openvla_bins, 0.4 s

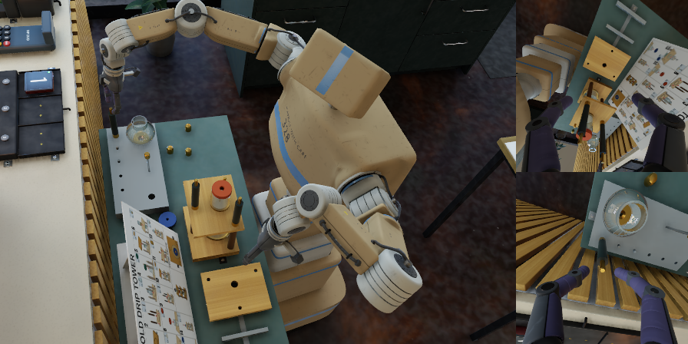R -479 -219 1601, -27 60 75, 49 76 -43, 37, tips 0 -27 146, 0 27 146. L 11 190 1225, -25 42 87, -71 53 -46, 90, tips 0 54 146, 0 -53 147. Base. Camera 1436, 13 -54 -83

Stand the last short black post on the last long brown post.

121 149 163 128 128 129 75 128 128 128 128 128 128 128 128 128 128 128 128 183 128 128 128 128 128 128 128 128 128
